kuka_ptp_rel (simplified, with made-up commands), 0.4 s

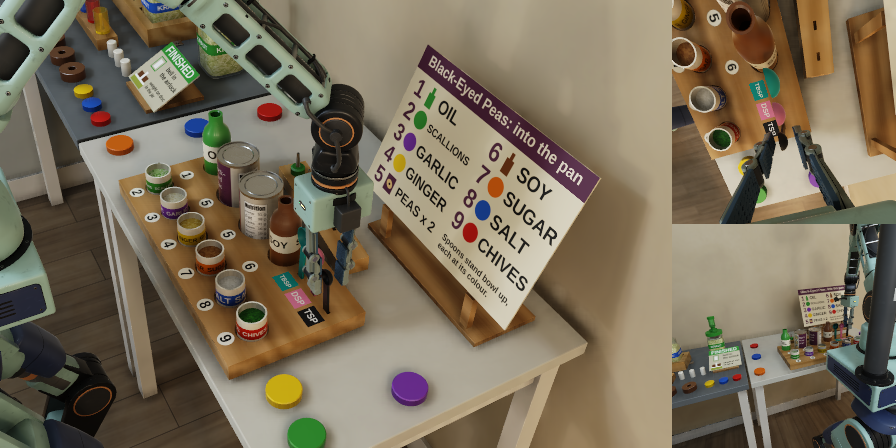R joints 16 33 -13 102 10 46 -123, 475 -219 112, 0 0 -100, 100 -2 0, 34. Torso joints 352. Base. Camera 21 -940 951, 41 64 -65, 86 -50 5

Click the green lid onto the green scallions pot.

PTP_REL {A1 -0.30, A2 -3.63, A3 -0.45, A4 -1.29, A5 -1.31, A6 4.80, A7 0.91}
